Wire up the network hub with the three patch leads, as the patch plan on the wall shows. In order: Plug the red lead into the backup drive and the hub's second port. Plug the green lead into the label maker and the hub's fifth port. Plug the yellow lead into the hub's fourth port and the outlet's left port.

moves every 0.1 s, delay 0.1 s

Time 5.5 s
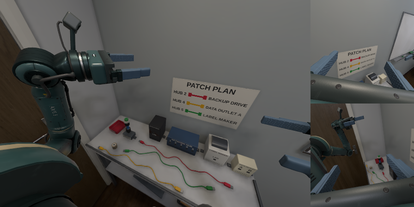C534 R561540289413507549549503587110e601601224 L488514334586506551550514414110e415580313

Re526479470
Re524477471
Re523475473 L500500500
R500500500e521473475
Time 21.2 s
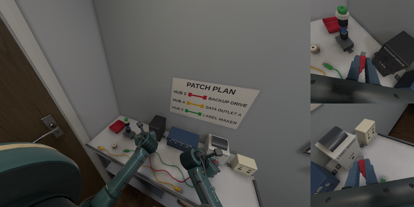C534 R573628321575560528535500406013e556613237 L479626363477559577596500529014e446616267

R456506518500481501500e503498506 L507507495500518500500
R455509520500480500500e501497507 L508510495500517500500
R454514520500480500500e500497508 L508515496500517500500
R454517521500481501500e499496510 L508518497500517500500
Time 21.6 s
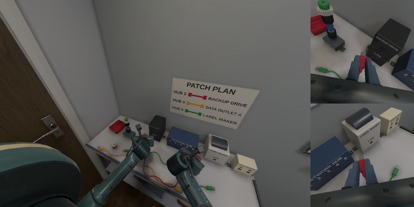C534 R554631329564560548560500420013e556613238 L482630361497559581600501504014e434615264

R457522521499481501500e500496511 L509522499500517499500
R460524522500480501500e499496510 L510524501500517499500
R464528522500480501500e502495512 L510527503500517500500
R469529523500481501500e501494514 L511529506500517500500
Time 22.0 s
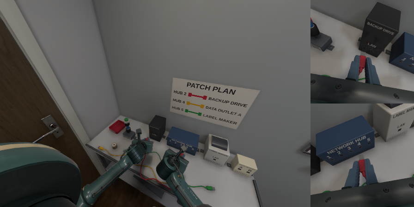C534 R536640338548561563580500440013e556611243 L486639361517559579598500479014e423612265

R478529524500485500500e499494514 L511528510500514500500
R486525523500488500500 L511524512500510500500
R495517519500492501500 L509517512500506500500
R501510513 L506510511500503500500
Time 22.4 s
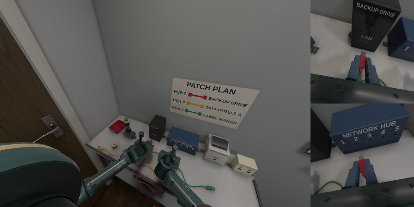C534 R528651348534561572591499458013e555608249 L491650365531559575592501461014e419609271

R502504507 L503504506
hold
R500500500
hold
R501500501 L501500501
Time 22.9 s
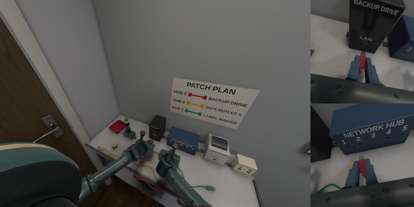C534 R528652350532561572591500459013e555607251 L492652368532559574592501460014e421609275

R503500506 L502501504
R506500511 L504501508
R508500514 L505501511
R508500514 L505501512
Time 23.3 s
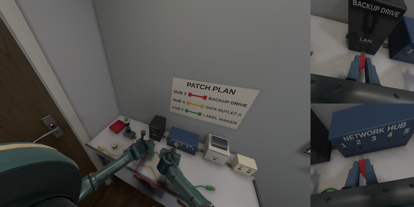C534 R530653353532561572591500459013e554606252 L493652370532559574592500460014e422609276

R506499512 L504500510
R505499510 L503500508
R504500509 L503500508
R504500509 L504500508
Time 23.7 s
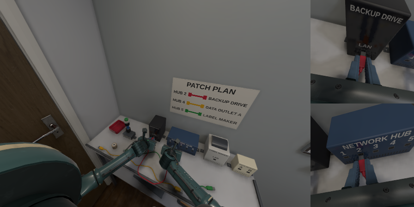C534 R532652358532561572591500459013e554604256 L495652374532559574592501460014e424609280

R503500508 L504500508
R504500508 L503500508
R504501508 L504499508
R505501509 L504499509
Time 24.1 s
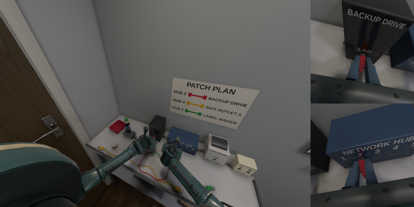C534 R533652362532561572591500459013e553602259 L496653377532559574592500460014e427609284

R505501510 L504499510e507500505
R506500511 L504499510e507500504
R506501512 L504499510e506500504
L504499510501500499500e505500504
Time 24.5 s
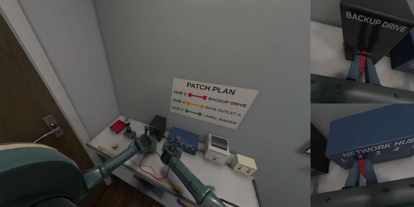C533 R534653363533562571591500458013e553601261 L497653379532560573591501460014e428609286

hold
hold
R504501507 L502499506
R502501502 L501499502
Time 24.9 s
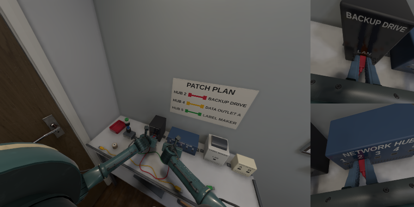C533 R534652363533562571591500458013e553601261 L497653379532560573591500459014e428609286

R501501500 L500499499
R500501498 L499499498
R500501498 L499499498
hold
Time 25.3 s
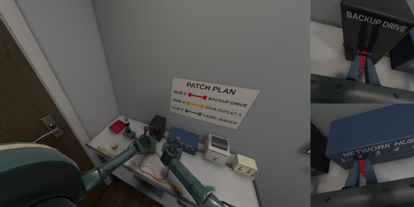C534 R533652362532561573591501459013e553602259 L496653377532559574592500460014e427609283

hold
L500499499 B500500500
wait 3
L500500500
hold
R500501498499500500500
hold
R500501498499500500517 L500500500500500500517
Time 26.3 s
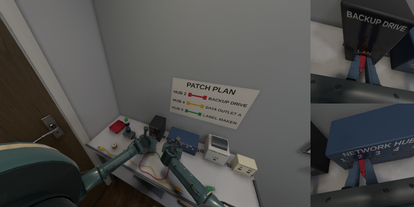C534 R533652362532561573591500459013e554602259 L496653378533559574592500460014e427609283

hold
hold
hold
R499498499 L499498498
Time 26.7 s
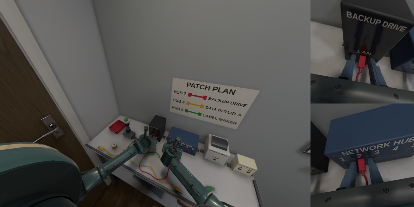C534 R533653361532561572591500459031e554602259 L496653378533559574592500460031e427609283

R498491495 L497492494
R498485489500501500500 L493485490500498500500
R501480481500504500500 L488480487500492500500
R505480476500507500500 L483480486500487500500
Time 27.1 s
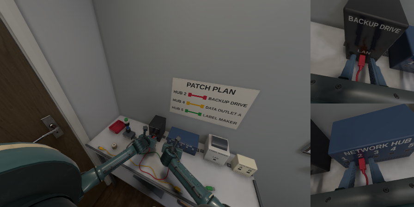C534 R533649359532561572591500459030e555603257 L495650375532559574592500460031e424609282

R510487475500509499500 L482487489500483500500
R513496477500510499500 L481495493500481500500
R516501479501510499500 L482501496500480500500
R516503480501510500500 L482503496500480501500e525510483
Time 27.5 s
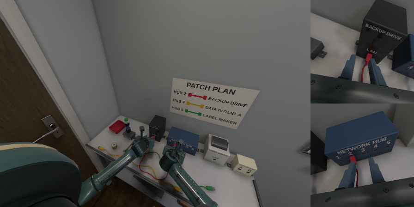C534 R537644348542561567585500447030e558608249 L486644370512559580599500486031e429613271

R516504480500510500500 L482504496500480501500e526508485
R516503480500510499500 L482504496500480500500
R515503480500510499500 L482503496500480500500
R516503480500510499500 L483503494500480500500
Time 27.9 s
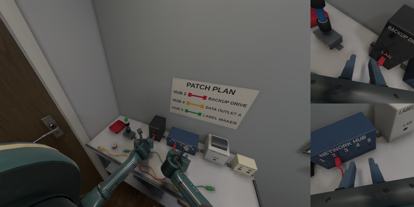C534 R543645341550560562578500437030e559610245 L480645369491559580599500511031e437615267

R516504480500510500500 L483503495500480500500
R515503480500510500500 L483503495500480500500
R515503479500510499500 L483503494500481500500
R515503479500511499500 L482503493500481500500
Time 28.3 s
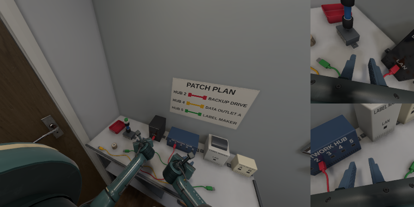C534 R550647332559560554568500426030e560612240 L472647367468559574592500539031e445616265

R516504480500511499500 L483503494500480501500
R515503480500510500532 L483503494500480501532
R515503480500510500500 L483504493500480500500
R515503479500510499500 L483503493500480500500
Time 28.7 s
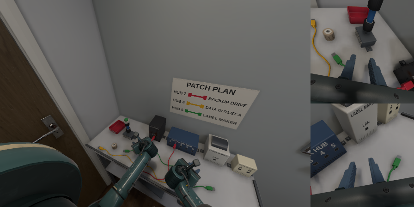C534 R556648323567560544556500417033e561613236 L465648364448559562577500564034e453616266

R515503479500510499500 L484503492500480500500
R515504479500510499500 L484503493500481500500
R515504480501510499500 L485504492500481500500
R514504480500509500500 L485504493500481500500
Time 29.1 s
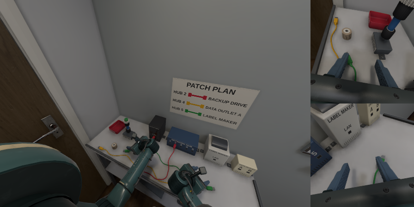C534 R563649315573559534543499410062e562614231 L458649360433559545556500583063e459615270

R512505483500508500500 L487505493500484500500
R510506487500507500500 L490506494499487500500
R500500500500500500500 L500500500500500500500
hold
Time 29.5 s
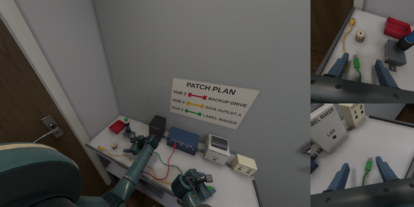C534 R568652307577559526532500405062e563615227 L453652357424559528534500594063e463614274

hold
hold
hold
R500500500500501500469 L499501500500499500466
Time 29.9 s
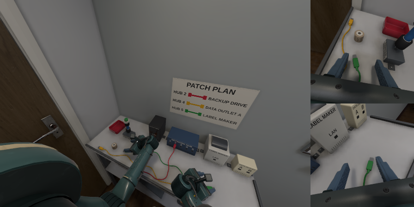C534 R567651309576559527534500406062e563615228 L454651358425559531538500592063e462614273

R504502498500508500500 L496503499500493500500e501498510
R508505496500516500500 L493505498500486500500e504495517
R510508496500519500500 L492507499500484500500
R509509496500518500500e491496518 L493510498500486500500
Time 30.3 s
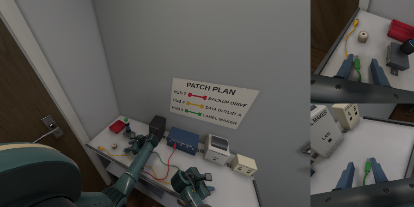C534 R570653307580559513516500401031e559614232 L451653358421559519523500597032e464612279

R507511497500514499500e494496516 L494511498499489500500
R505512497500511499500e494496512 L496512499500492499500
R502512498500507500500e496497508 L497512500500494499500
R502512498500504500500e499498506 L498512499500496500500
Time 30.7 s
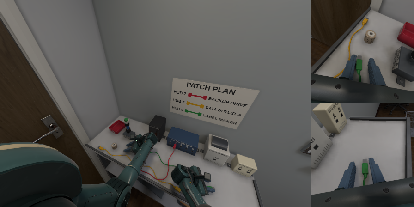C534 R572657306581558500500500400031e557613237 L450657357420559509511500599029e466611283

R501511499500502500500e500498504 L499510500
R501509500 L500508500
R500507501 L500506500
R500506500 L500506500
